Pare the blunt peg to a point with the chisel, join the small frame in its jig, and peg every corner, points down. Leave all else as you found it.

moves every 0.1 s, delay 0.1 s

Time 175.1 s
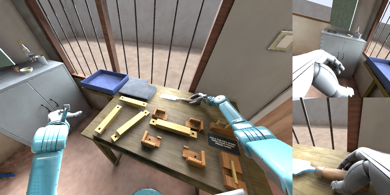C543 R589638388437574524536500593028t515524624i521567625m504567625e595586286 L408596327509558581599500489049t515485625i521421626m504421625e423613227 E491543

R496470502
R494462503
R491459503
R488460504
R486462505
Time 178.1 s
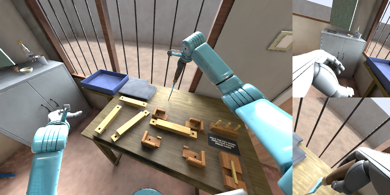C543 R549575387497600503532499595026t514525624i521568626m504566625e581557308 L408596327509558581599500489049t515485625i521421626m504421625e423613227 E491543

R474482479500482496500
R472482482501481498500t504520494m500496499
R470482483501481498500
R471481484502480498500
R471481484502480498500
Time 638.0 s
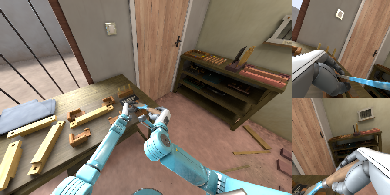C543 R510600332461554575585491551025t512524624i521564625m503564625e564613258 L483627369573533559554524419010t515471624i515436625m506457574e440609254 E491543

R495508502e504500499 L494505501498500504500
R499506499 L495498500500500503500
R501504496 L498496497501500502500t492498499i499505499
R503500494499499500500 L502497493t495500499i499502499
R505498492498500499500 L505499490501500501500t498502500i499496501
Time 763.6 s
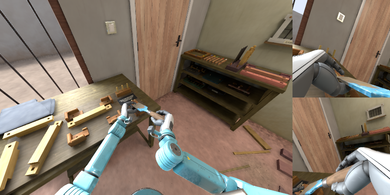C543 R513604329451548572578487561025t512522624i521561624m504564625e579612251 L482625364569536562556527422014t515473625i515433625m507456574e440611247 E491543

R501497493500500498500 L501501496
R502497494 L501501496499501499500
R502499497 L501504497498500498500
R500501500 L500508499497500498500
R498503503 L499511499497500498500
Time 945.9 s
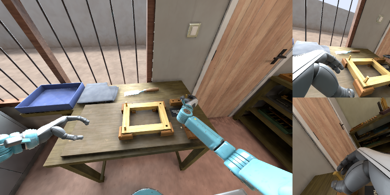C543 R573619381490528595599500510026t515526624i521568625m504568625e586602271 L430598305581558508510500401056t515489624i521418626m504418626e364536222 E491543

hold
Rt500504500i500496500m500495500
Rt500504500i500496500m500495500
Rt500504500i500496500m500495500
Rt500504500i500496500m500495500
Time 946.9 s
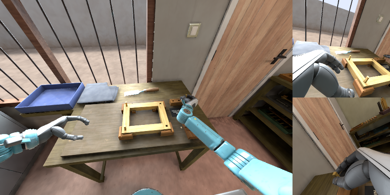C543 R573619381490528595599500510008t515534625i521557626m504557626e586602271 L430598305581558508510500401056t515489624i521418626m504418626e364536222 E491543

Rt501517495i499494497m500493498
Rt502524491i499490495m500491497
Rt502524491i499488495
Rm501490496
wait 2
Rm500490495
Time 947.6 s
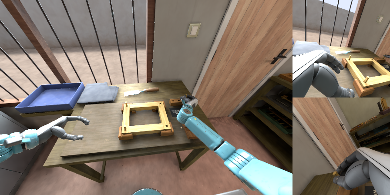C543 R573619381490528595599500510004t515536624i521556625m505556626e586602271 L430598305581558508510500401056t515489624i521418626m504418626e364536222 E491543

hold
hold
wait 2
R500497500
R500493501e496503498
R500486501e494504497
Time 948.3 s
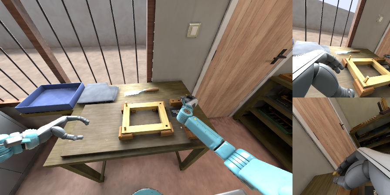C543 R573619381490528595599500510004t515536624i521556625m504556626e586602271 L430598305581558508510500401056t515489624i521418626m504418626e364536222 E491543

R499480500
R498474499500498501500
R497473499500496500500
R493477498500492500500
R490482498501489500500
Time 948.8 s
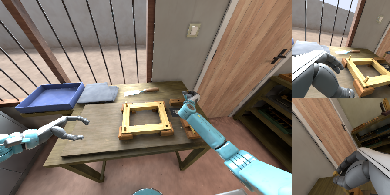C543 R572608381488529595599500513004t516536624i521556625m504556626e587603270 L430598305581558508510500401056t515489624i521418626m504418626e364536222 E491543

R487490497501485500500
R484496497500482500500e523491493
R483500496500481500500e524489494
R483500496500481500500
R483500496500481500500
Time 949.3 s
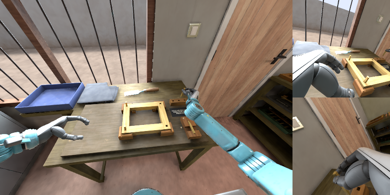C543 R564603380463528588592500539004t516536624i521556625m504556626e597599267 L430598305581558508510500401056t515489624i521418626m504418626e364536222 E491543

R483500497500481500500
R482500497500481500500
R482500497500481500500
R483500497500480501500
R483500497500480500500
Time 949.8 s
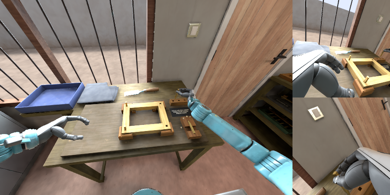C543 R553603377435528571574500568004t516536624i521556625m504556626e605593266 L430598305581558508510500401056t515489624i521418626m504418626e364536222 E491543

R482500498500481500500
R482500498500481500500
R482500498500481500500t501521492m501489495
R482500498500481500500
R482500498500481500500
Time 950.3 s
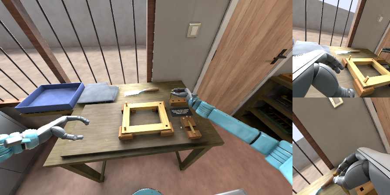C543 R544603375416528547549500587004t516536624i521556625m504555626e611583271 L430598305581558508510500401056t515489624i521418626m504418626e364536222 E491543

R482500498500481500500
R482500498500481500500
R482500498500481500500
R482501498499482500500
R483503498499483499500
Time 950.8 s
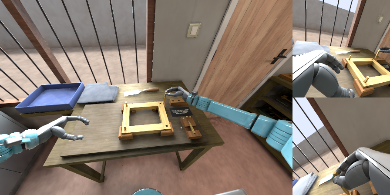C543 R533603373405527513513499599004t516536624i521556625m505555626e611571283 L430598305581558508510500401056t515489624i521418626m504418626e364536222 E491543

R486505499500487499500
R489506499500490500500
R493506499500494500500
R497505500
hold
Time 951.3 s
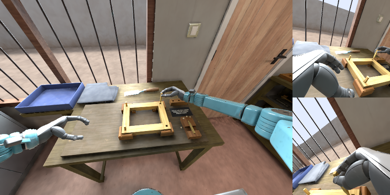C543 R526605371404527492491500600004t516536624i521556625m505555626e604568291 L430598305581558508510500401056t515489624i521418626m504418626e364536222 E491543

R500501500500500500500
hold
R500500500
hold
R501501500502500499500
R501502501506500497500m500489494
R501503501507500497500
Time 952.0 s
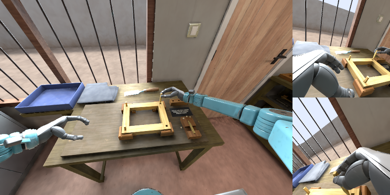C543 R526606371404528492491499600004t516536624i521556625m505555626e604568292 L430598305581558508510500401056t515489624i521418626m504418626e364536222 E491543

R500504500
R500507500
R500509500
R500511500e495510498
R500512500
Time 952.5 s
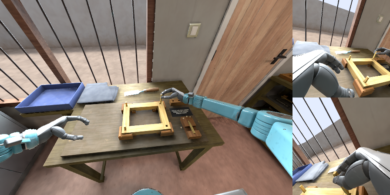C543 R527609372405531493491493599004t516536624i521556625m505555625e603571291 L430598305581558508510500401056t515489624i521418626m504418626e364536222 E491543

R500513500
R500514500
R500516499t498521492
hold
Rt499522491m500493497
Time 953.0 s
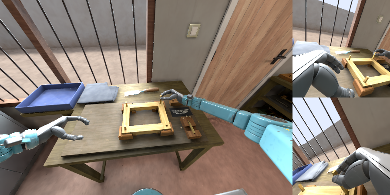C543 R526613372405530494491492599003t519537624i521556625m505554625e600575291 L430598305581558508510500401056t515489624i521418626m504418626e364536222 E491543

hold
hold
R501506498t498516494i499489496m500494497
R501502498t499505499i500496499m500498499
R501501498t500499500i500500499m500500499
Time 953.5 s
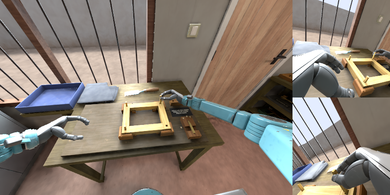C543 R526613372405530494491492599003t521538624i521557625m505555625e600575291 L430598305581558508510500401056t515489624i521418626m504418626e364536222 E491543

R500499499t500498500i500501500m500501500
R500494499498500499500t499498500i500501500m500501500
R500487500497500498500t499498500i500502500m500502500
R500483500497500498500t499495500i500505500m500507500
R500482500497500498500t497492500i500508500m500510500
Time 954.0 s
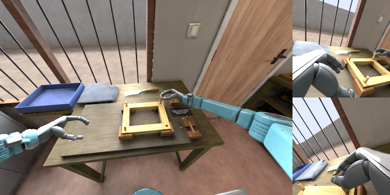C543 R526610371405532493491495599009t520534625i521559626m505558626e603571291 L430598305581558508510500401056t515489624i521418626m504418626e364536222 E491543

R500482500497500498500t496493500m500508500
R500483499
R499490492498500499500t498498500
R498497486t498499500
R498500488
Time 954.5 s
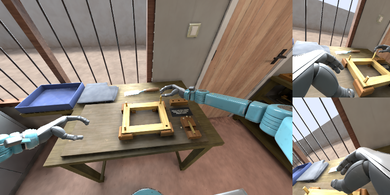C543 R526602370406534492491500600025t516527625i521567626m505567626e607563291 L430598305581558508510500401056t515489624i521418626m504418626e364536222 E491543

hold
hold
hold
R499503498
R499505497
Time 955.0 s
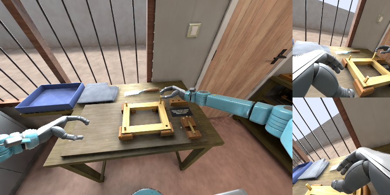C543 R526602367406534492491500600026t515526625i521567626m505567626e609563290 L430598305581558508510500401056t515489624i521418626m504418626e364536222 E491543

R499506497
R500507499
R501508500
R502510500500500500500m499500500
R503513499
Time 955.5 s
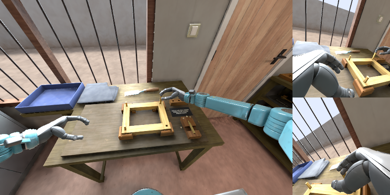C543 R526605367406534492491499600026t515526625i521567626m505567625e608565290 L430598305581558508510500401056t515489624i521418626m504418626e364536222 E491543

R503516499
R503519499
R503521499m497501501
R503521500
R503520500
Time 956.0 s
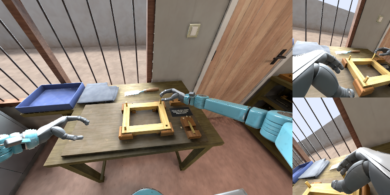C543 R526607367406533492491498600025t515526625i521567626m506566625e607568289 L430598305581558508510500401056t515489624i521418626m504418626e364536222 E491543

R503518500m497502501
R503515499
hold
Rm496502501
hold
R502513500
R502516499m496502502
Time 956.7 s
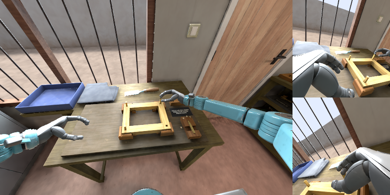C543 R526609367406532492490498600026t515526625i521567626m505567625e607569289 L430598305581558508510500401056t515489624i521418626m504418626e364536222 E491543

R503519499
R503521499
R503521499
R503521499
R503522499
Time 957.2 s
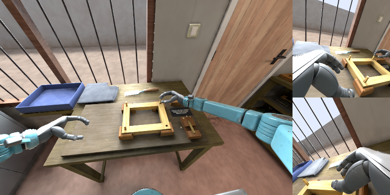C543 R526612367406532492490498600025t515526625i521567626m504565625e606571289 L430598305581558508510500401056t515489624i521418626m504418626e364536222 E491543

R502522499m497505502
R502522499m497506502
hold
Rm496508503
hold
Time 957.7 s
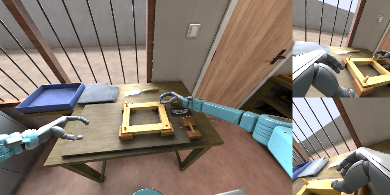C543 R526613367405531492490497599024t515526625i521567626m505564624e604573289 L430598305581558508510500401056t515489624i521418626m504418626e364536223 E491543

Rm495509503
hold
R503517499m495510504
R504511499
R505502499497500496500m494510504
R506491499499499496500
R507483497501497496500
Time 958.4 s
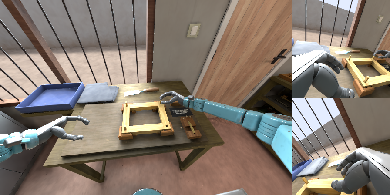C543 R527612366406534491490498599027t515526625i521567626m502570627e606571289 L430598305581558508510500401056t515489624i521418626m504418626e364536222 E491543

R508477495504495496500m500502500
R510481491507492494500m503495498
R512490489509489492500m504493498
R513497488510487491500m504494498
R513500487511487491500m502497499
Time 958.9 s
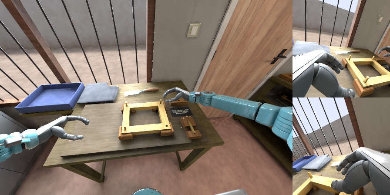C543 R532605361412545484476489597027t515526625i521567626m502569626e611562288 L430598305581558508510500401056t515489624i521418626m504418626e364536222 E491543

R512500486511487491500
R512500486511487491500
R512500486511487491500
R513500486511487492500
R513500486511487492500
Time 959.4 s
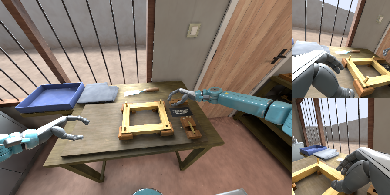C543 R539605354426563476452476585026t515526625i521567626m504568625e615558286 L430598305581558508510500401056t515489624i521418626m504418626e364536222 E491543

R512500486511487491500
R512500486511487491500
R512499486511487491500
R512500486511488491500
R512500486511488491500
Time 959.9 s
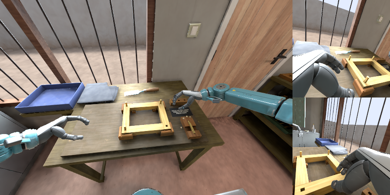C543 R546605346443578475430470565026t515526625i521567626m504568625e618554283 L430598305581558508510500401056t515489624i521418626m504418626e364536222 E491543

R512501485510487491500
R512500485510487491500
R512500485511487491500
R511500485511487491500
R511500485511487491500
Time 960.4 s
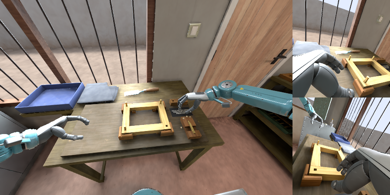C543 R553606339462591481413472541026t515526625i521567626m504568625e621550279 L430598305581558508510500401056t515489624i521418626m504418626e364536222 E491543

R512501485511487491500
R513501485511487491500
R512500485511487491500
R512500484511488491500
R512501484510488492500
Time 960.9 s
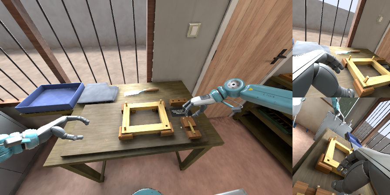C543 R560607331481598494403482515026t515526625i521567626m504568625e625547274 L430598305581558508510500401056t515489624i521418626m504418626e364536222 E491543

R511504485510488492500
R510508487509488492500
R509514489508491493500
R506518491505493496500
R504519494503496498500
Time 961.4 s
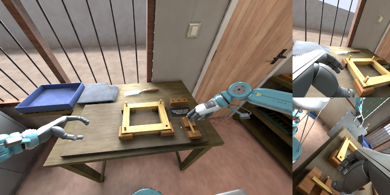C543 R566611325494599509400495494026t515526625i521567626m504568625e628545268 L430598305581558508510500401056t515489624i521418626m504418626e364536222 E491543

R502518498
R501513500
R500506500500500499500
hold
hold
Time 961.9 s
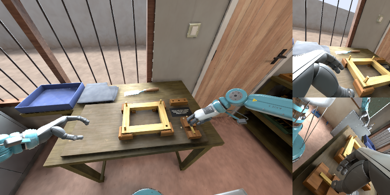C543 R567617324496599510400497491026t515526625i521567626m504568625e628547268 L430598305581558508510500401056t515489624i521418626m504418626e364536222 E491543

hold
R499509500
R499519500
R500526500
R500526501
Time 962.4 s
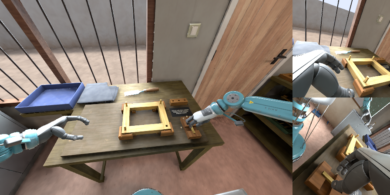C543 R567622324496599510400497491026t515526625i521567626m504568625e628548269 L430598305581558508510500401056t515489624i521418626m504418626e364536222 E491543

R500520501
R499512500
hold
R500502500
hold
